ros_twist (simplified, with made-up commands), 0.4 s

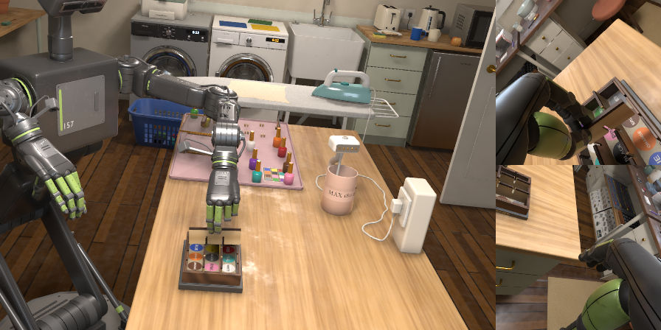R 387 -314 1057, 0 0 -100, 99 15 0, 96, tips 15 -12 123, 21 106 124, 4 106 125, -13 107 122, -28 104 102. L 593 -32 957, 10 -3 -99, -53 85 -8, 0, tips 15 -39 124, 23 -54 125, 6 -52 126, -10 -43 56, -22 -41 51. Base. Camera 1207 -950 1626, -47 78 -41, 83 55 11

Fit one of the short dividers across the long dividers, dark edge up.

right_twist: {linear: {x: 0.000, y: 0.000, z: 0.000}, angular: {x: 0.00, y: 0.00, z: 0.00}}
right_gripper: {position: 0.096}
right_thumb: {thumb_x: 0.000, thumb_y: 0.000, thumb_z: 0.000}
right_index: {index_x: 0.000, index_y: 0.000, index_z: 0.000}
right_middle: {middle_x: 0.000, middle_y: 0.000, middle_z: 0.000}
right_ring: {ring_x: 0.000, ring_y: 0.000, ring_z: 0.000}
right_little: {little_x: 0.000, little_y: 0.000, little_z: 0.000}
left_twist: {linear: {x: -0.006, y: 0.005, z: -0.001}, angular: {x: 0.00, y: 0.00, z: 0.00}}
left_gripper: {position: 0.000}
left_thumb: {thumb_x: 0.000, thumb_y: 0.000, thumb_z: 0.000}
left_index: {index_x: 0.000, index_y: 0.000, index_z: 0.000}
left_middle: {middle_x: 0.000, middle_y: 0.000, middle_z: 0.000}
left_ring: {ring_x: 0.000, ring_y: 0.000, ring_z: 0.000}
left_little: {little_x: 0.000, little_y: 0.000, little_z: 0.000}
cmd_vel: {linear: {x: 0.000, y: 0.000}, angular: {z: 0.000}}
